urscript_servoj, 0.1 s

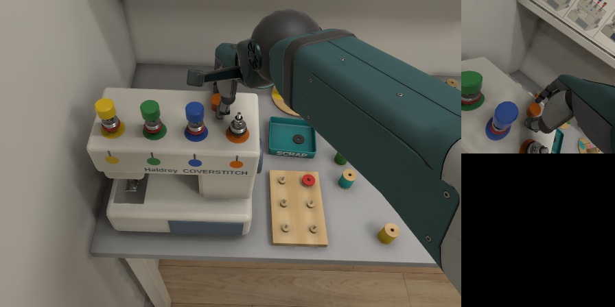R joints 24 14 95 32 18, 613 -219 251, 15 14 -98, 78 -62 3, 24, tips 15 20 124, 15 74 126, 7 44 70. Torso joints 470. Base. Camera 317 71 687, 38 -43 -82, -71 -71 4
servoj([0.4198, 0.2386, 1.6502, 0.5551, 0.3192])
rq_move(192)
set_thumb([0.015, 0.020, 0.124])
set_index([0.015, 0.074, 0.126])
set_middle([0.007, 0.044, 0.070])
set_torso([0.470])
set_base([0.000, 0.000, 0.0000])

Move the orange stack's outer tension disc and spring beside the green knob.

set_index([0.015, 0.075, 0.126])
set_middle([0.007, 0.044, 0.073])
set_base([0.000, 0.000, -0.0002])
